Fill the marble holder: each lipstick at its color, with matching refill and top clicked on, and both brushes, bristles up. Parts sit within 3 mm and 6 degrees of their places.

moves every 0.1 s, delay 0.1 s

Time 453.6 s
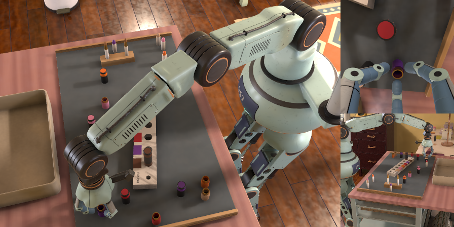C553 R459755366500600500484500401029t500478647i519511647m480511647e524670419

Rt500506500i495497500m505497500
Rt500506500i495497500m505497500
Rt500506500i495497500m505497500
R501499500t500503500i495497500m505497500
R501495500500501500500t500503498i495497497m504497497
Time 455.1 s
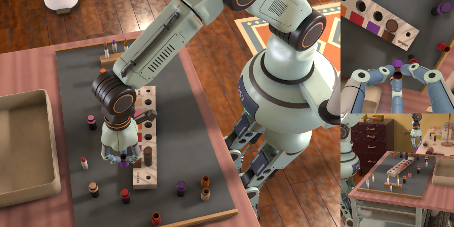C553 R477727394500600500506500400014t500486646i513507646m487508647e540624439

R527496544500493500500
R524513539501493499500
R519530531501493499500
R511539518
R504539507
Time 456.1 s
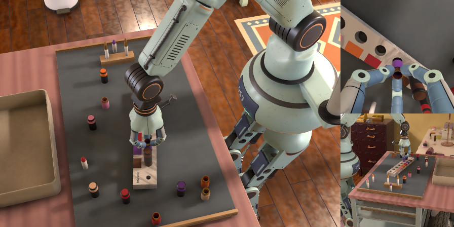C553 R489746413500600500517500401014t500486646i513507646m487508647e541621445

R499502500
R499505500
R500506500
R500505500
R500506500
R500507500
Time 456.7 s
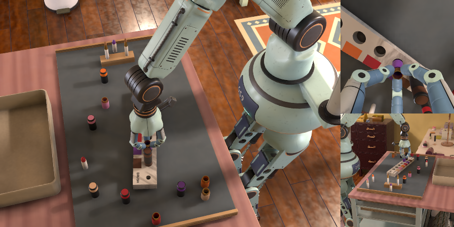C553 R488748413500600500517500401014t500486646i513507646m487508647e539623444

R500508500
R500508500
R500506500
R500503500
hold
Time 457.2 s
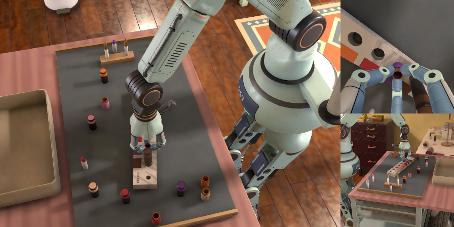C553 R489752413500600500517500401014t500486646i513507646m487508647e538624443

hold
R500501500500499500500t500505498i493496497m508496496
Rt500499500i499500500m501500500
Rt500498500i502501500m498501500
R500500500t500496500i503502500m496502500
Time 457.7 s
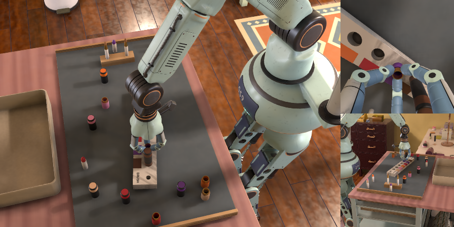C553 R489752413500600500518500402015t500485647i514508647m487508647e538624443

R499494500t500493500i506504500m494504500
R499487503t500493500i506504500m494504500
R496480513i503502500m497502500
R492475526t500499500
R488476538
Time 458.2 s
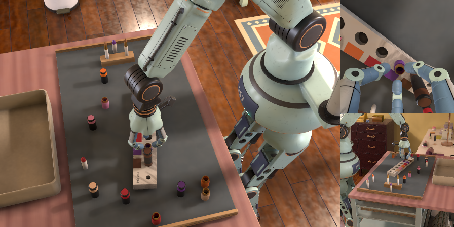C553 R487746416500600500518500402030t500477647i520512647m480512647e541620448

R486479546500499500500
R485483549
R484485550501499500500
R484487551501499500500
R484489551
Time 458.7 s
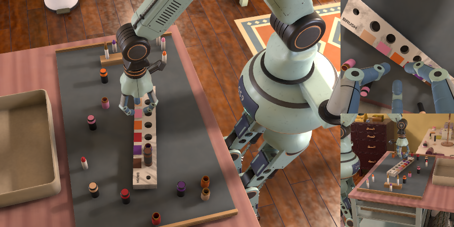C553 R480735442500600500519500402030t500478647i520512647m480512647e542615462

R484491551500499500500
R483492551
R484493551501499500500
R484494552501499500500
R484496552501499500500
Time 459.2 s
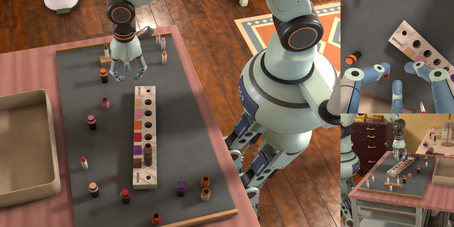C553 R471731471500600499521499402030t500478647i520512647m480512647e540615474

R483497552501499501500
R483498551501499501500
R483499552500499500500
R484502552500499500500
R484504552501499500500
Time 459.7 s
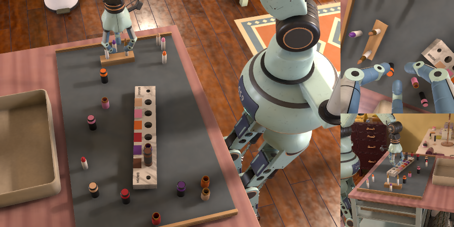C553 R463729496500600499523499403030t500478647i520512647m480512647e535619483

R484509551501499500500
R485515546
R489525533501499501500
R494532518
R497528507
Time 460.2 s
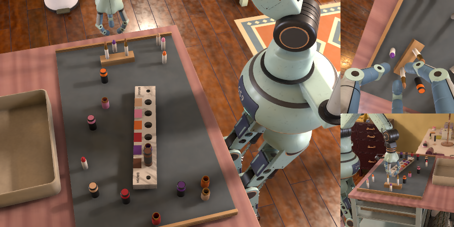C553 R455738523501600500525500403030t500478647i520512647m480512647e525632497

R499518502
R500508499
hold
hold
R500500500
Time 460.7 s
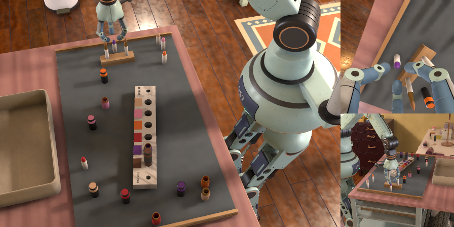C553 R455745523500600500525500403030t500478647i520512647m480512647e523634498

Rt500501500i499499500m501499500
R500503501t500504499i494497498m505497498
R500505501t500501500i499500500m501499500
R500510501t500504499i495497498m505497498
R500514501t500499501i501500501m499500501
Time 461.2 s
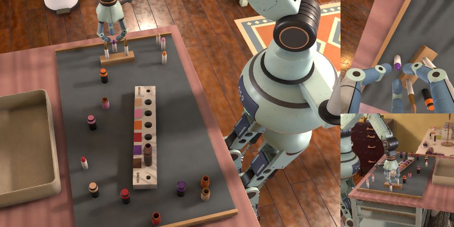C553 R455748524500600500525500403024t500480646i517510646m483510646e522636498

R500518500
R500519500i502501501m498501501
R500513500t500499500
hold
hold
